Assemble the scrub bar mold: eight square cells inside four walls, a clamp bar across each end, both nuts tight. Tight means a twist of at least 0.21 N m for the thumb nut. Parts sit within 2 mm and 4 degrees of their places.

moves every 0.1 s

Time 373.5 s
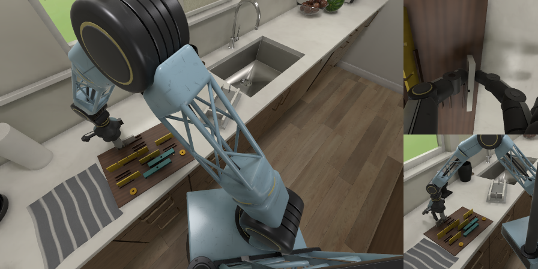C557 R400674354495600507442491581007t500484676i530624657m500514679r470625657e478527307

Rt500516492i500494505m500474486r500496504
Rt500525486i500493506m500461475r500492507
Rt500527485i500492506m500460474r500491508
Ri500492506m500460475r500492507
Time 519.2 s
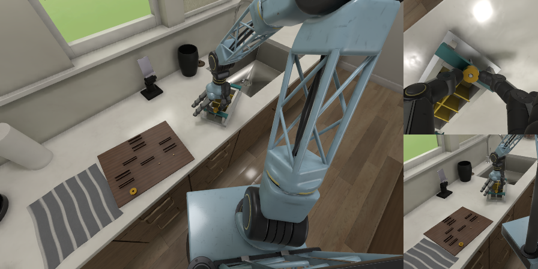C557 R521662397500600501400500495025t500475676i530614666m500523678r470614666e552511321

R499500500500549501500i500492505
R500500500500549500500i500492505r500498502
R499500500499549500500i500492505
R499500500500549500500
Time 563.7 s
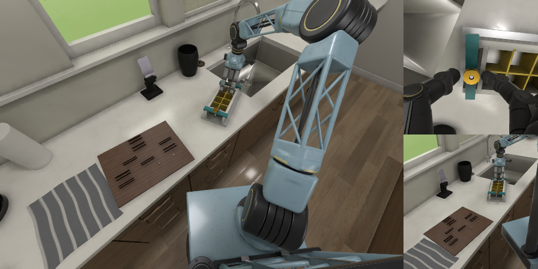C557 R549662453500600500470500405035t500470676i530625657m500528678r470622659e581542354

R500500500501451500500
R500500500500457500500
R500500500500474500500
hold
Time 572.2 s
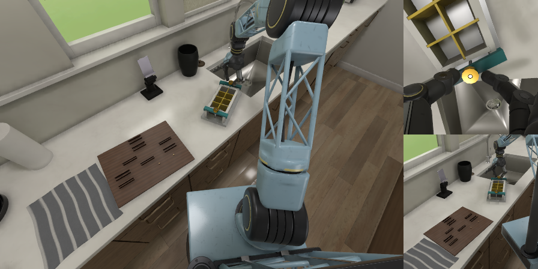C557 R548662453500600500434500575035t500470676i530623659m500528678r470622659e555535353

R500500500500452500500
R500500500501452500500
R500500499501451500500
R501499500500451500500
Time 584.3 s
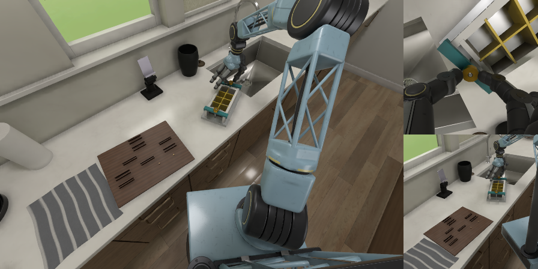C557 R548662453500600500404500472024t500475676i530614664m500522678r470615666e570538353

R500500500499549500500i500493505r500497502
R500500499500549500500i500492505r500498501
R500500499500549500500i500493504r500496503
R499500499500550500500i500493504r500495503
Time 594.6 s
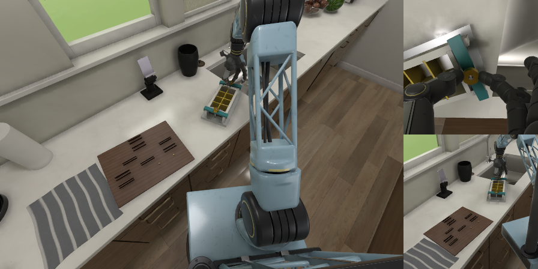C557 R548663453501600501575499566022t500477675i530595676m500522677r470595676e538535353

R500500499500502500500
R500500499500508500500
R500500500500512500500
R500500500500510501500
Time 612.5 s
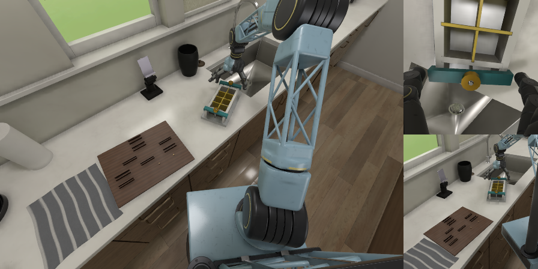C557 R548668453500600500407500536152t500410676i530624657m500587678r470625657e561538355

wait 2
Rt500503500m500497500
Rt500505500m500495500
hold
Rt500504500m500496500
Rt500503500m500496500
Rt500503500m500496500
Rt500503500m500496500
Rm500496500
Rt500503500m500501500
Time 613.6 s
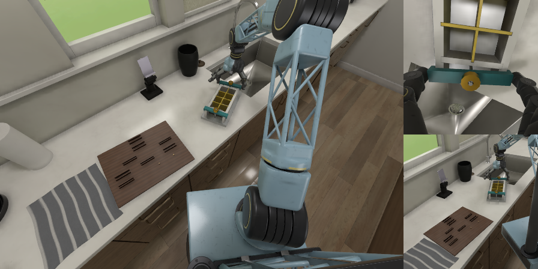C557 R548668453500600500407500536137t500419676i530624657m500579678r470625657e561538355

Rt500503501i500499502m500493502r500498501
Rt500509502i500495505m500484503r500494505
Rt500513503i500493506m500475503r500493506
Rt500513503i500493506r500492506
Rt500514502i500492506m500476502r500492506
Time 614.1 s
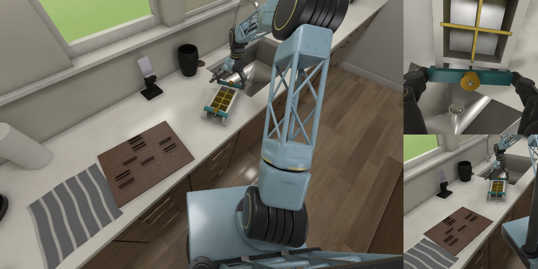C557 R548668453500600500407500536133t500420677i530618663m500576679r470616664e561538355

Ri500492506r500492506
Ri500492506r500492505
Ri500492505r500492505
Rt500514503i500492505r500492505
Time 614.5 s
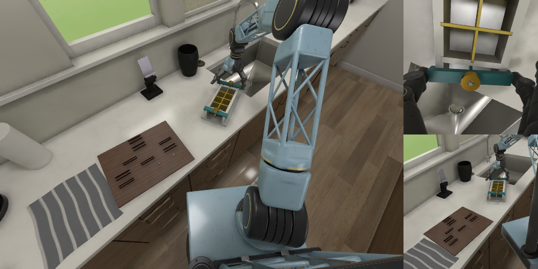C557 R548668453500600500407500536133t500420676i530608670m500577679r470607670e561538355

R500499499500501500500r500492505
Ri500493504r500492505
R500500499500502500500
R500500499500503500500
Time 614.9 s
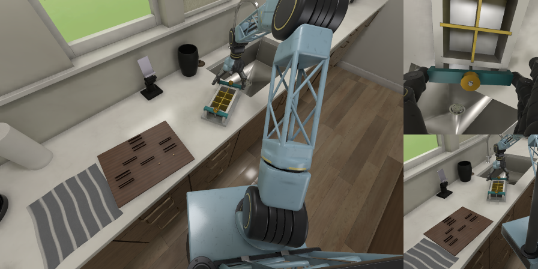C557 R548668453500600500407500537133t500420676i530601674m500576679r470599675e561538355

R500499499500504500500i500497501r500498501
R500499499500505500500
Ri500497501
R500500500500499500500i500496501
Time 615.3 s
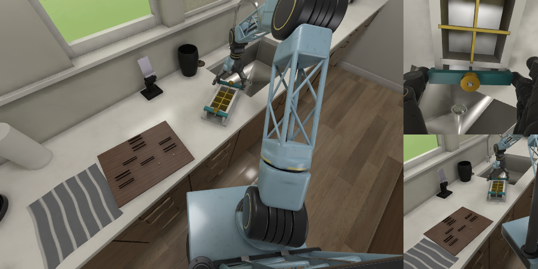C557 R548668453500600500408500539133t500420677i530598675m500576679r470598676e561538355

R500500500500499500500
hold
hold
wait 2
R501499500500502500500
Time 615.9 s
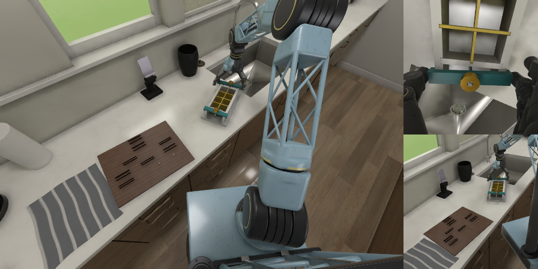C557 R548668453500600500407500538133t500420676i530594676m500576679r470598676e561538355

R501499500500503500500
R500500500500503500500
R500500500500504500500
R500500500500505500500
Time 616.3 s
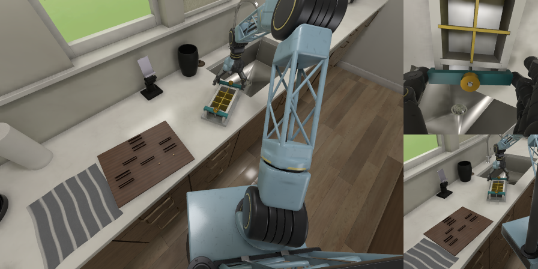C557 R548668453500600500408500540133t500420677i530594676m500576678r470598676e561538355

R500500500500505500500
hold
hold
R500499500500502500500t500511502m500483502
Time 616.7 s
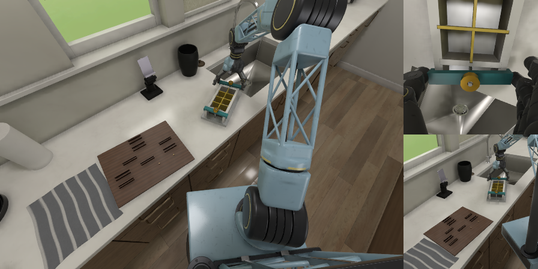C557 R548668453500600500409500541133t500420677i530594676m500576678r470598676e560538355

R500499500500501500500t500504501m500494501
R501500500500500500500t500499500m500501500
hold
R500499500500500500500t500499500
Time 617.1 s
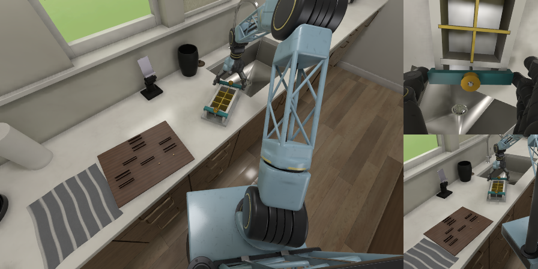C557 R548668453500600500408500540137t500418676i530594676m500579678r470598676e561538355

Rt500499500m500500501
Rt500497501i500502499m500503501r500502499
Rt500492500i500511495m500509500r500510494
Rt500493500i500516491r500516490
Ri500521488m500505499r500516490
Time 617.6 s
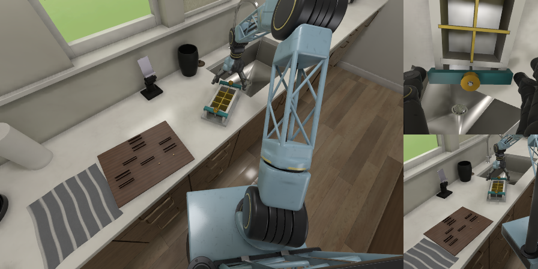C557 R548668453500600500408500540152t500411676i530606670m500587678r470608669e561538355

Rt500500499i500519487r500516489
Rt500501500i500514490r500512490
Ri500508493r500509493
R500498500t500499500
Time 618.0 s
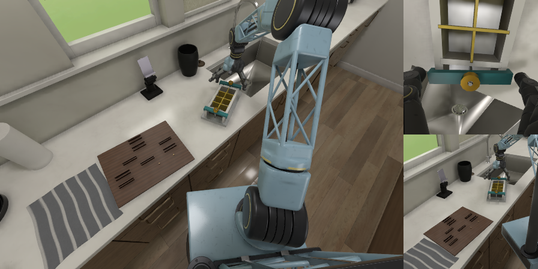C557 R548668453500600500408500540152t500411676i530623659m500587678r470623658e561538355

R500495500i500502498
R500488500r500501499
R500481500i500501499
R500479500
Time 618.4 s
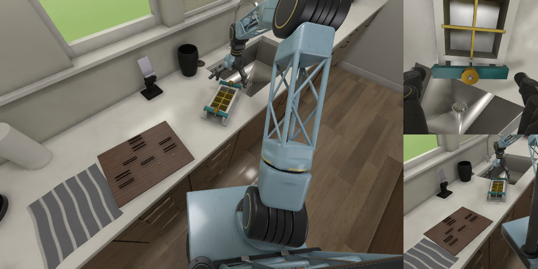C557 R548662453500600500408500540152t500411676i530624657m500587678r470624657e561536354

R500484500
R501491500
hold
hold
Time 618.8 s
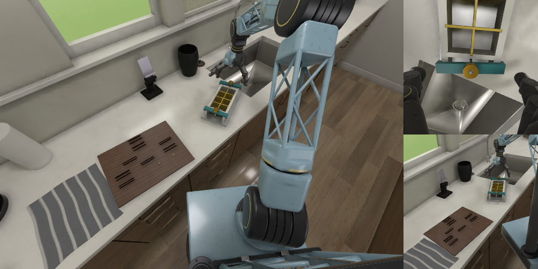C557 R548659453500600500408500540152t500411676i530624657m500587678r470625657e561535352

hold
R500500500500501500500t500501500m500498500
R500500500500502500500t500505500m500494500
R500499500500506500500t500508500m500491500
R500499500500511500500t500510500m500490500
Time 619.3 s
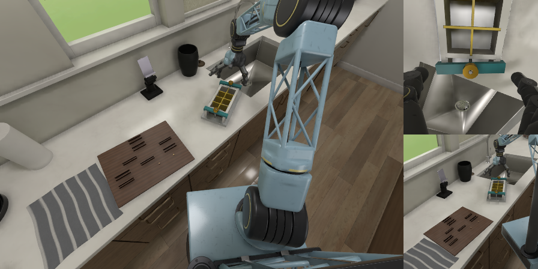C557 R548659453500600500411500545140t500417676i530624657m500580678r470625657e560535352

R500499499500515500500t500510499m500490500
R499500499500518500500t500508499m500489500
R499500500500519500500t500506500m500489500
R499500500500520500500t500506500m500488500
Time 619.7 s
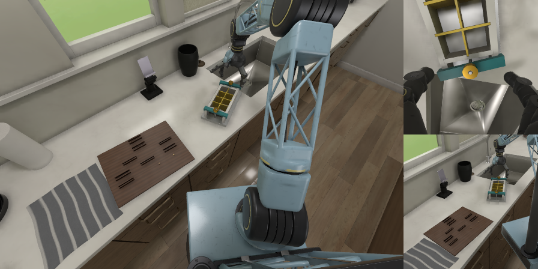C557 R548659453500600500425500566118t500426676i530624657m500567678r470625657e557534352

R501500500500520500500t500507500m500489500
R500500500500519500500t500508500m500488500
R500499500500519500500t500508500m500488500
R500499500500519500500t500508500m500488500
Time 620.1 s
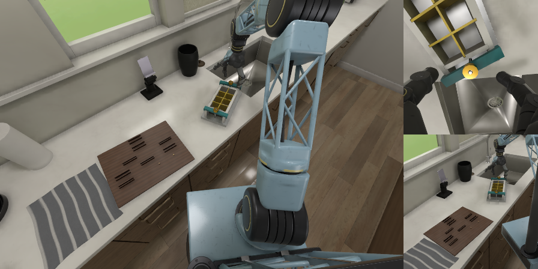C557 R548659453500600500447500585096t500434676i530624657m500553678r470625657e554534352

R500500499500520500500t500509500m500488500
R500500500500520500500t500509500m500488500
R500500500500519500500t500510500m500488500
R500499500500519500500t500510500m500488500
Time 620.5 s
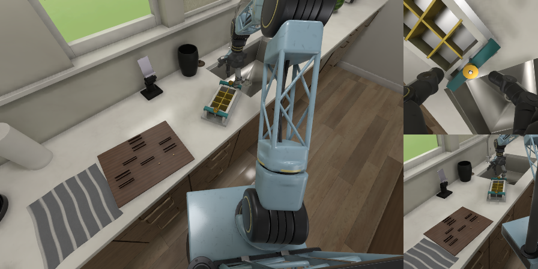C557 R548659453500600500472500596073t500443676i530624657m500539678r470625657e551533352

R500500500500519500500t500510500m500488500
R500500500500520500500t500509500m500495500
R500500500500520500500t500510500m500495500
R500499499500519500500t500511500m500497500
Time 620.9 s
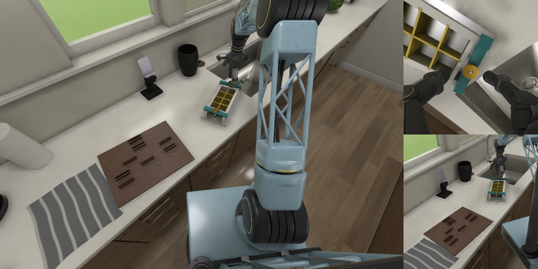C557 R548658453500600500500500600054t500454676i530624657m500531678r470625657e548533352

R500499499500519500500t500512500
R500499500500519500500t500512500
R500500500500520500500t500503499m500496499
R500500500500520500500t500511497i500497503m500483495r500495504
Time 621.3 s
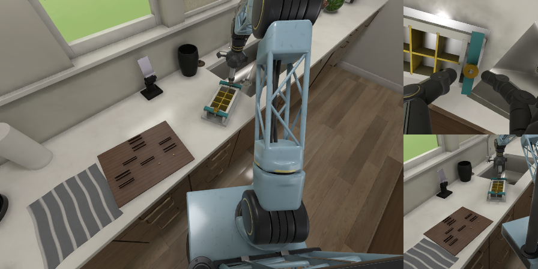C557 R548658453500600500528500596040t500464676i530624657m500527678r470625657e545533351

R500500500500519500500t500503499i500501500m500501500r500499500
R500499500500519500500t500505500m500504501r500501499
R500500500500519500500i500501499
R500500500500520500500
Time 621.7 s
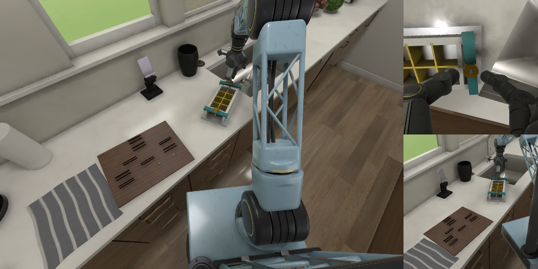C557 R548658453500600500553500585035t500469675i530625657m500527678r470625656e542533351

R500500500500520500500
R500499500500519500500
R499499500500516500500
R500500500500513500500
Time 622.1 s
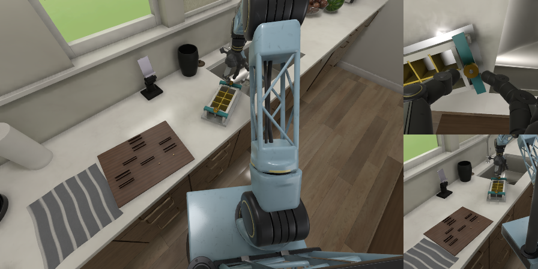C557 R548658453500600500573500568035t500470676i530624657m500528678r470625656e539534351

R500500500500508500500
R500500500500504500500
hold
hold
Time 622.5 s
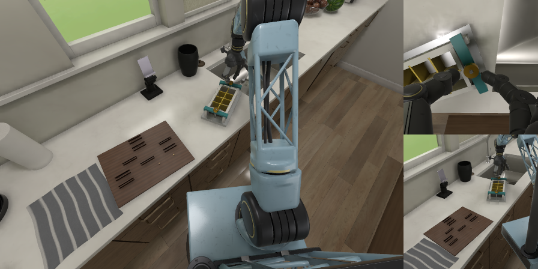C557 R548658453500600500577500564035t500470676i530624657m500528678r470625656e538534351

R501502500500500500500
R501505499
R500509500
R500511500
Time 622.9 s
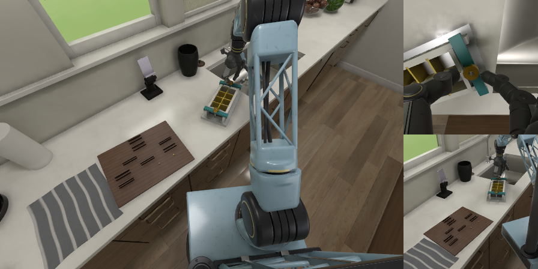C557 R548660453500600500577500564035t500470676i530624657m500528678r470625656e538534352

R500510500
R500507500
hold
hold
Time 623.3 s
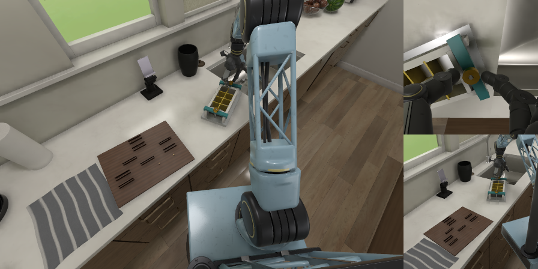C557 R548663453500600500577500564035t500470676i530624657m500528678r470625656e538536353

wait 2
Rt500503500m500497500
Rt500506500m500494500
Rt500509500m500490500
R500500500500499500500t500503500i500499501m500495499r500499501
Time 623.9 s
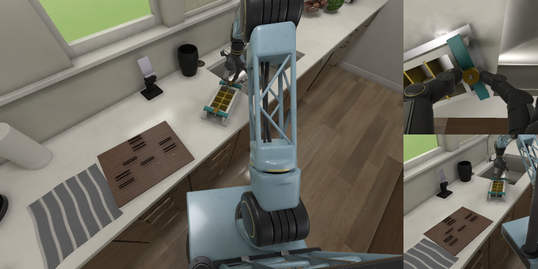C557 R548663453500600500577500564026t500475676i530624657m500524679r470625656e538536353

R500500500500498500500t500510496i500495504m500483493r500494505
R500500500500497500500t500520491i500493506m500468484r500493506
R500500500500495500500t500526487i500492506m500459478r500493506
R500499499500492500500t500525488i500492506m500461479r500492506
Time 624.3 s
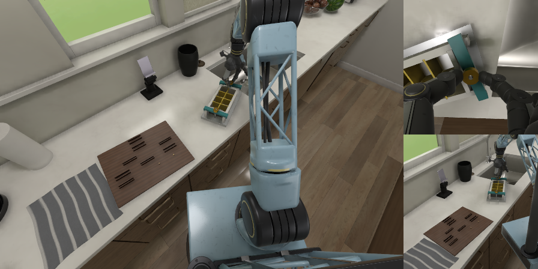C557 R548663453500600500573500568023t500476675i530617663m500522677r470618662e538536353

R500499500500490500500t500527488i500492506m500459479r500492506
R500499500500490500500i500492505r500492506
R500499500500490500500t500526489i500492505r500492505
R500499500500490500500i500492505r500492505
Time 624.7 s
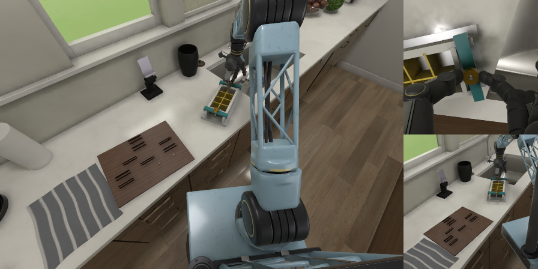C557 R548663453501600500562499578022t500476675i530608669m500522677r470608669e540535353

R500499500500490500500i500492505r500492505
R500499500500490501500i500492504r500492505
R500499500500490501500i500491504r500492504
R500499500500490500500i500493504r500495502
